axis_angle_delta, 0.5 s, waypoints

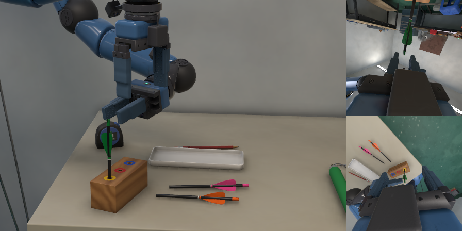R 663 7 284, 0 0 -100, 0 -100 0, 94. L 558 43 199, 0 -99 -17, 100 0 0, 31. Camera 1335 -779 558, -58 76 -31, 79 61 1

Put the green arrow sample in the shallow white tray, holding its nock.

right position: 0.0 0.0 0.0
left position: 0.0 -1.7 -0.3; rotation: -0.29 -0.10 0.95 0.1; gripper: 0.0
